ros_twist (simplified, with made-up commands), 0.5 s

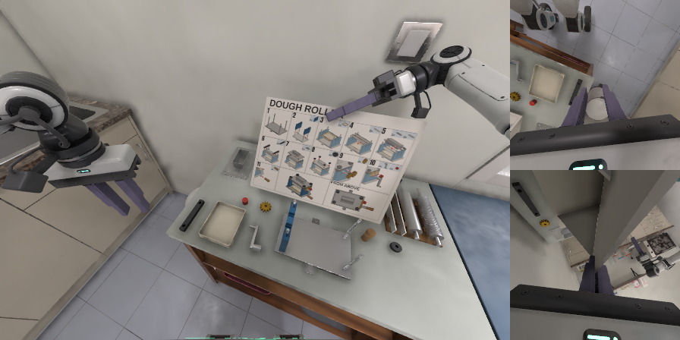R 599 -218 291, 1 87 -49, -81 30 51, 3. L 371 290 176, 0 0 -100, -20 98 0, 34. Base. Head 0 46. Camera 151 0 533, 70 0 -72, 0 -100 0

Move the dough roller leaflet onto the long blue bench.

right_twist: {linear: {x: -0.033, y: -0.026, z: 0.072}, angular: {x: 0.01, y: 0.01, z: 0.00}}
right_gripper: {position: 0.000}
left_twist: {linear: {x: 0.000, y: 0.000, z: 0.000}, angular: {x: 0.00, y: 0.00, z: 0.00}}
left_gripper: {position: 0.034}
cmd_vel: {linear: {x: 0.000, y: 0.000}, angular: {z: 0.000}}
head: {pan: 0.00, tilt: 0.00}
